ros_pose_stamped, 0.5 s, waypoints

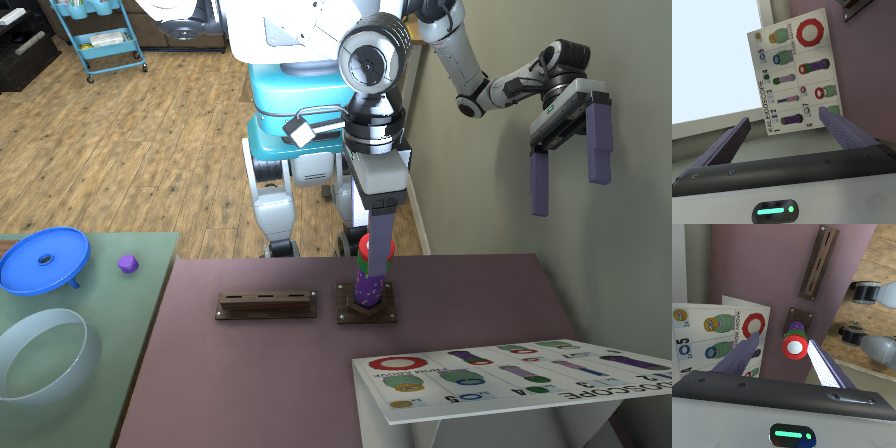R 500 -12 985, 13 4 -99, -99 7 -12, 91. L 505 307 1020, 84 -38 -39, -38 11 -92, 128. Base. Camera 786 -145 1386, -62 18 -76, 24 97 3
right_pose: {position: {x: 0.5005, y: -0.0116, z: 0.9850}, orientation: {x: -0.681, y: 0.729, z: -0.030, w: 0.060}}
right_gripper: {position: 0.0909}
left_pose: {position: {x: 0.5049, y: 0.3069, z: 1.0200}, orientation: {x: -0.471, y: 0.688, z: -0.474, w: 0.285}}
left_gripper: {position: 0.1280}
base: {forward: 0.0000, left: 0.0000, turn_left: 0.000}

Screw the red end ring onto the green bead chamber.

right_pose: {position: {x: 0.5410, y: -0.0691, z: 1.0072}, orientation: {x: -0.791, y: 0.578, z: -0.115, w: 0.164}}
right_gripper: {position: 0.1001}
left_pose: {position: {x: 0.5050, y: 0.3068, z: 1.0199}, orientation: {x: -0.471, y: 0.688, z: -0.473, w: 0.285}}
